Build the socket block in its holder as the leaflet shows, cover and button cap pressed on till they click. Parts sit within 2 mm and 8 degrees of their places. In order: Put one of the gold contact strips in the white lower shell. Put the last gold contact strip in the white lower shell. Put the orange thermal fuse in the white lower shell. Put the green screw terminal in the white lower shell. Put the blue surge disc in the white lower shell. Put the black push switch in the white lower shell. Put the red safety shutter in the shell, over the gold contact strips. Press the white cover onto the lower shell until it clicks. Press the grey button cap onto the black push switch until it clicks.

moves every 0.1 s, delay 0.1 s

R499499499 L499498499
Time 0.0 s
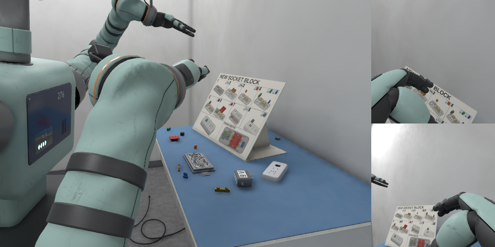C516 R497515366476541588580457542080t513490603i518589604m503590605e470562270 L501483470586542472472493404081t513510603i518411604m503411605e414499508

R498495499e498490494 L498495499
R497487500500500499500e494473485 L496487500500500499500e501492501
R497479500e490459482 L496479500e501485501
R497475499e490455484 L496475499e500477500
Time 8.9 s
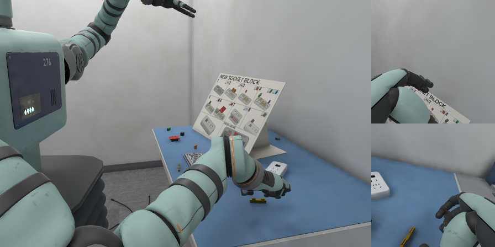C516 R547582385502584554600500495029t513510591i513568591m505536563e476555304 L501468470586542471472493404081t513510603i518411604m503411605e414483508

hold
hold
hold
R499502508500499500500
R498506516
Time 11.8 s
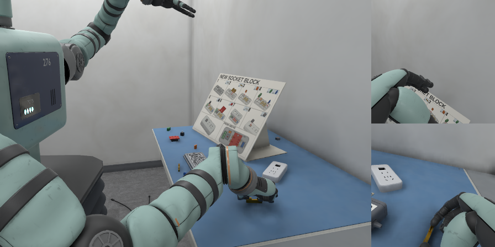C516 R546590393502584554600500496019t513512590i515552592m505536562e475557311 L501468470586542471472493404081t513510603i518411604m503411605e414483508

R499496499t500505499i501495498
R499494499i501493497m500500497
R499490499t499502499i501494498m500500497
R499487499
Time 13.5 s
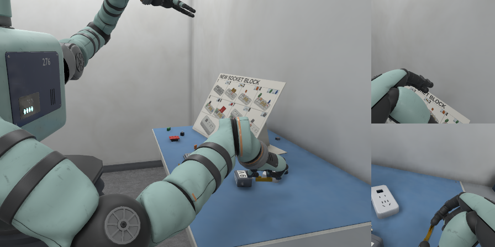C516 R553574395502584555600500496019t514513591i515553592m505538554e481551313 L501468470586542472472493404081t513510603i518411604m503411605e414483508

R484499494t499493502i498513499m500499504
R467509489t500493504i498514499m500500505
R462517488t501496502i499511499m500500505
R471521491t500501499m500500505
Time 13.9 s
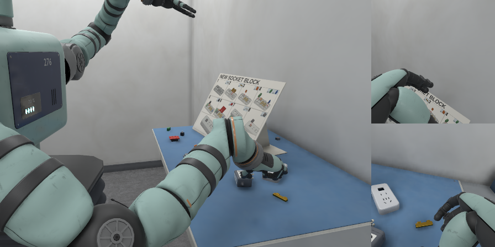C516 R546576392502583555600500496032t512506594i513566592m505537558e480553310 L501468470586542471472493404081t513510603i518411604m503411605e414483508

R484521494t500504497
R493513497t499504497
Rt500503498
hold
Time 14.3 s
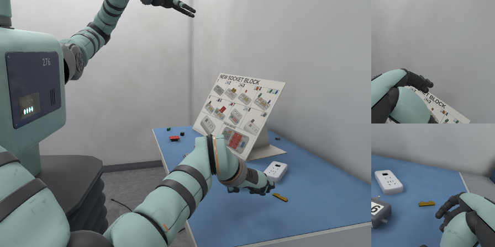C516 R540583390502584555600500496030t512510591i513568592m505537562e473559306 L501468470586542471472493404081t513510603i518411604m503411605e414483508

hold
hold
R499499499
R499494499500502500500
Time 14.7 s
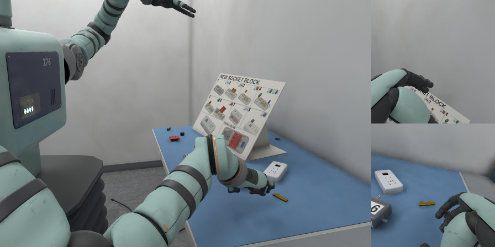C516 R540583390502584555600500496029t513511591i513568592m505537562e473559306 L501468470586542471472493404081t513510603i518411604m503411605e414483508

R498484499500504500500e504497501
R493478499500507500500
R485476499500511500500
R481479499500515500500
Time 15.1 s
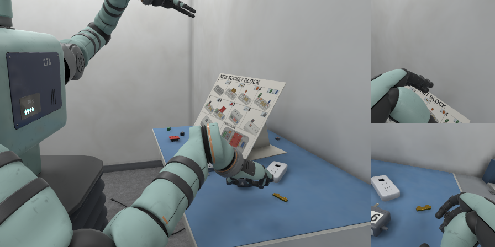C516 R538577390507584555599500487029t513511591i513568592m505537562e473559306 L502468470586542471472493404081t513510603i518411604m503411605e414483508

R482487500499517500500
R494494503500517500500e496506522
R511499506500517500500e508494521
R522502507500517500500e513488524
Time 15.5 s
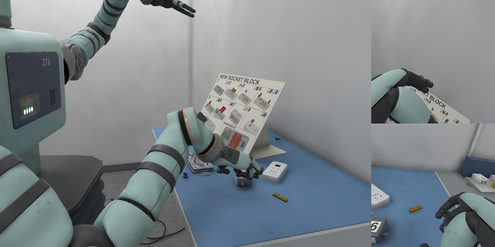C516 R534572390520584551593501463029t513511591i513568591m505537562e470563314 L501468470586542471472493404081t513510603i518411604m503411605e414483508

R525504506500517500500e511489527
R524506507500517500500e508490530
R523508508499517499500e507489532
R521511508499517499500e507486532
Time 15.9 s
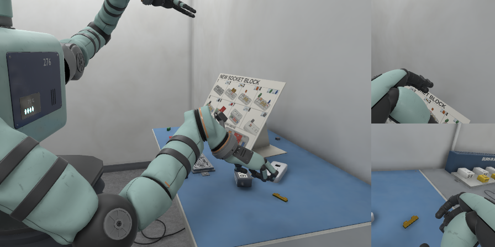C516 R546575394532584544580501440029t513511591i513568591m505537562e474558325 L502468470586542472472493404081t513510603i518411604m503411605e414483508

R519515508500516500500e508483530
R517517507500514500500e509480526
R513515505500511500500e510479521
R507509503500507500500e507484513
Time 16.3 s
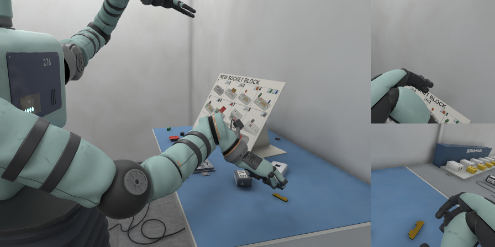C516 R555582398541584535564500424029t513511591i513568591m505537562e477551339 L501468470586542472472493404081t513510603i518411604m503411605e414483508

R502503500e503492506
hold
hold
hold
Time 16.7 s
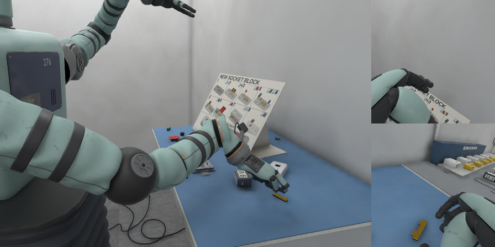C516 R556584398543584533561500421029t513511591i513568591m505537562e479547342 L501468470586542471472493404081t513510603i518411604m503411605e414483508

hold
R499488499500501499500e504496499
R497477496500502500500e506494495
R491472487500504500500e502502490
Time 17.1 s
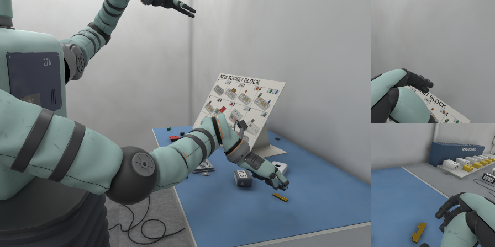C516 R556581398543584533560500420029t513511591i513568591m505537562e479547341 L501468470586542471472493404081t513510603i518411604m503411605e414483508

R485473477500507500500
R480480468500508500500
R478488461500509500500
R476494458500510501500
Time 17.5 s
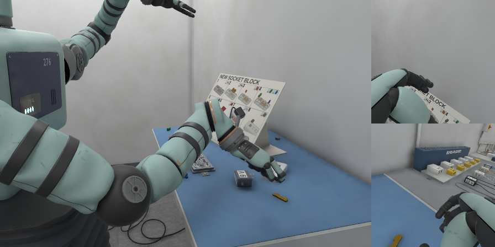C516 R550571387546584529552501415029t513511591i513568591m505537562e478552335 L501468470586542471472493404081t513510603i518411604m503411605e414483508

R475498458499511501500
R475499459499511500500
R476498459499510500500
R476498459499510501500e471521497
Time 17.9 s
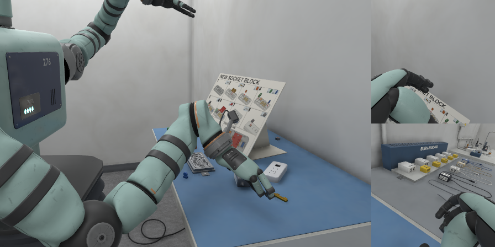C516 R540570368550584522539501408029t513511591i513568591m505537562e467564329 L501468470586542471472493404081t513510603i518411604m503411605e414483508

R476499460499510501500
R479499465499508501500
R484499472499506500500
R491500484
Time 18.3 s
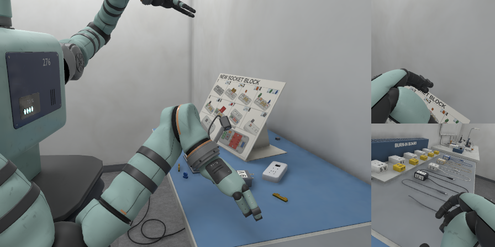C516 R531570352551585516528501404029t513511591i513568591m505537562e455572327 L501468470586542471472493404081t513510603i518411604m503411605e414483508

hold
R499499499
hold
hold
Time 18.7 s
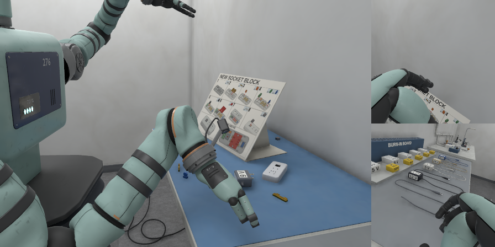C516 R530570350552585514526500403029t513511591i513568591m505537562e453573326 L501468470586542471472493404081t513510603i518411604m503411605e414483508

B500504501
B499512503
B498521505
B497529507
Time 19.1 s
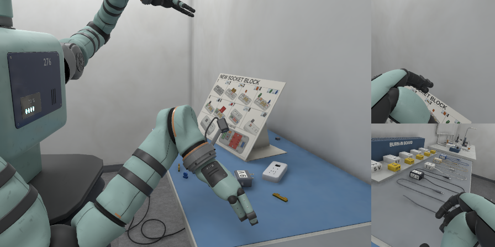C516 R530570353551585515526501403029t513511591i513568591m505537562e453573328 L501467472586543472472494404081t513510603i518411604m503411605e413483510

B497537508
R498498503 B496544510
B495550512
B495555513
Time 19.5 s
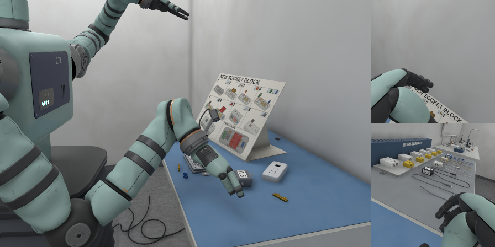C516 R527570374551585516529500404029t513511591i513568591m505537562e452573345 L495468494587542475475493403081t513510603i518411604m503411605e407483526

B495560514
L498499501 B494563515
B494566515
B494568515
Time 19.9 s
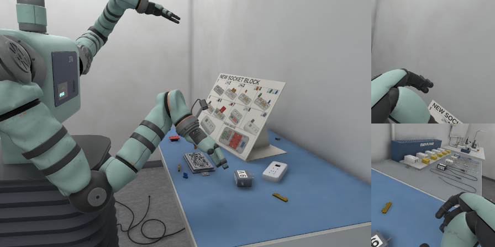C516 R523570407550585518533500406029t513511591i513568591m505537562e449573373 L485468525588542478479493402081t513510603i518411604m503411605e396483552

B493568516
B493567516
B494566515
B494563515
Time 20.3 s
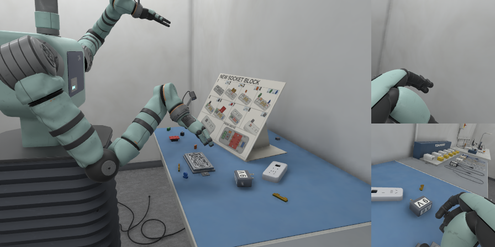C516 R516570443549585520538500407029t513511591i513568591m505537562e444573405 L473468559589542483484493402081t513510603i518411604m503411605e383483582

B494559514
B495554512
B496549511
B496543510
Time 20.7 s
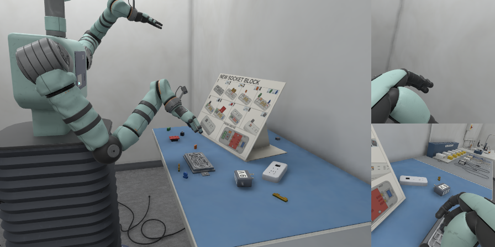C516 R509570473548585522541500409029t513511591i513568591m505537562e438573433 L461468587590542486488493401081t513510603i518411604m503411605e370483607

B497535508
B498527507
B499519505
B499511502
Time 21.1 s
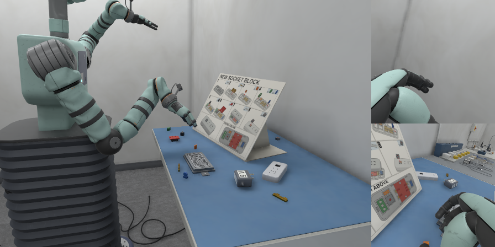C516 R505570490548585523544500410029t513511591i513568591m505537562e435573450 L454468603590542488491493401081t513510603i518411604m503411605e361482622

hold
hold
hold
hold
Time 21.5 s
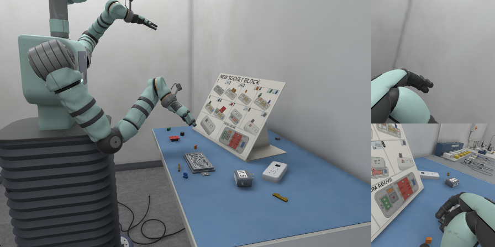C516 R505570491548585524544500410029t513511591i513568591m505537562e434573453 L453468604590542489491493401081t513510603i518411604m503411605e360482624

hold
hold
hold
hold
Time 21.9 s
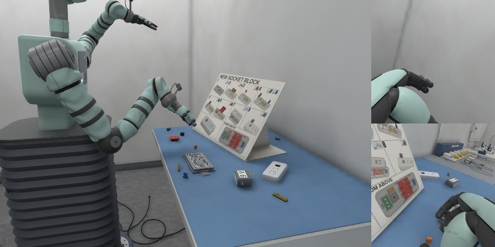C516 R504570492548585523544500410029t513511591i513568591m505537562e434573453 L453468605590542489491493401081t513510603i518411604m503411605e360483625

hold
hold
R496499490500502500500
R492499479500503500500e486507497
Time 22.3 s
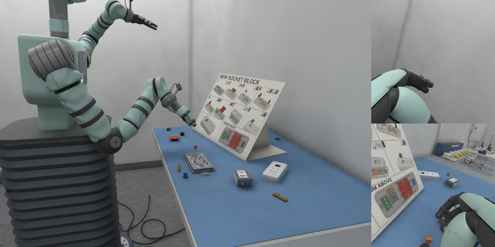C516 R504570491548585523543500410029t513511591i513568591m505537562e434573453 L453468604590542489491493401081t513510603i518411604m503411605e360483624

R489499469500505500500
R487500462500507500500
R486501457500509500500
R485501455499510501500
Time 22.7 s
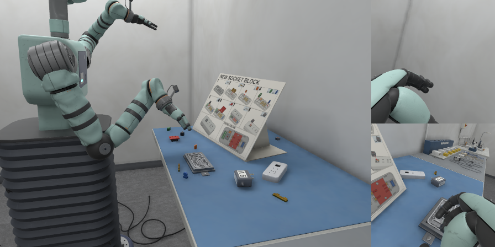C516 R500570477550585520536501407029t513511591i513568591m505537562e427577450 L453468604590542489491493401081t513510603i518411604m503411605e360483625

R485501456499510501500
R485503457499510501500
R486506456499511500500
R486509457500511500500
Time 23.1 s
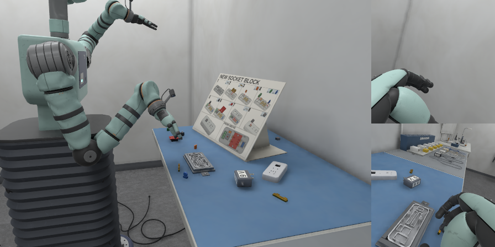C516 R494572457551585511521500402029t513511591i513568591m505537562e418580444 L453468604590542489491493401081t513510603i518411604m503411605e360483625

R487513460500509501500
R488515464499508501500e482502477
R490513472499506500500
R493510480500504500500
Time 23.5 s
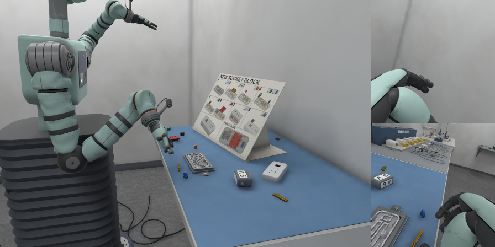C516 R489578440552586504508500400029t513511591i513568591m505537562e410582435 L453468604590542489491493401081t513510603i518411604m503411605e360483625

R496505489
hold
R499499499
hold
R501500500
